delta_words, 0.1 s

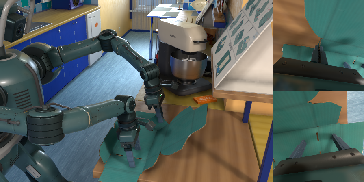R 0 642 819, 18 98 -3, -19 0 -98, 89. L 106 594 996, 25 97 -8, -27 -1 -96, 3. Base. Camera 658, 0 42 91, 100 -1 0

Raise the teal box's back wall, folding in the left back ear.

R left 1 down 21 near 3 cw 1 tipleft 1 open 1 L left 17 down 8 away 4 tipaway 1 cw 1 tipleft 1 open 1 B500500500
